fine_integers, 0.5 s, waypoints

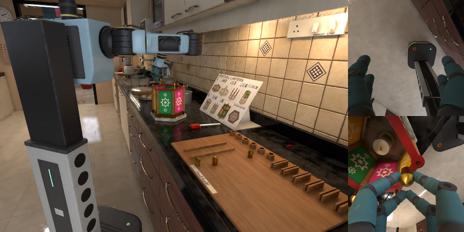R 469 -191 252, 8 23 -97, -94 35 0, 13, tips 19 -13 130, 19 16 131, -19 5 131, -19 -5 131. L 379 250 359, 0 0 -100, 0 -100 0, 112, tips 19 66 131, 19 -66 131, -19 -66 131, -19 66 131. Base. Camera -600 -662 415, 90 30 -32, 32 -95 1
46898,-19148,25153,-16777,24057,2153,1268,1853,-1306,13043,1857,1581,13052,-1857,542,13077,-1857,-544,13079,37856,24994,35947,-31412,-12,11,11170,1858,6611,13104,1857,-6608,13104,-1857,-6608,13104,-1857,6614,13101,0,0,0

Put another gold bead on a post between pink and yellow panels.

52382,-11930,25145,-16646,23889,2241,7,1853,-447,12725,1857,185,12495,-1857,-1069,12234,-1857,1069,12236,37848,25126,35919,-31434,-13,2,11170,1858,6611,13104,1857,-6608,13104,-1857,-6608,13104,-1857,6614,13101,-22,-18,0
